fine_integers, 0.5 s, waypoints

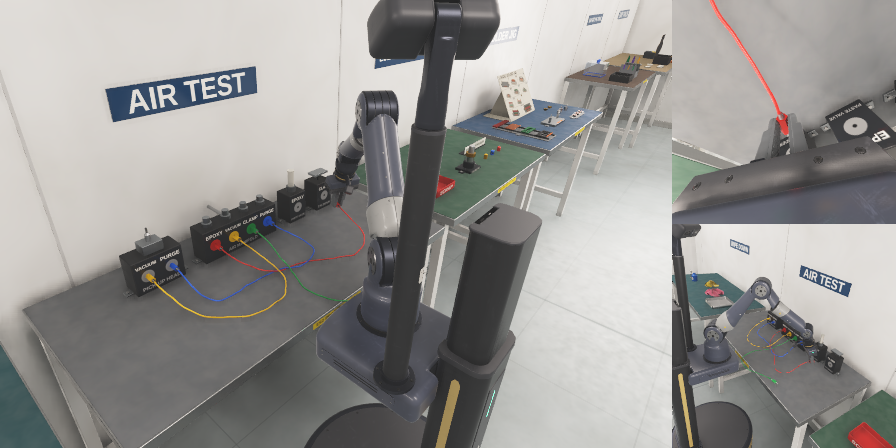R 523 -332 87, 29 -10 -95, 35 94 1, 14. Base. Camera -366 724 800, 56 -66 -50, -75 -66 3
52287,-33175,8669,5091,27897,-708,1427,0,0,0

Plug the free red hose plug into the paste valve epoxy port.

56947,-24438,7048,294,28318,83,27,22,-1,0
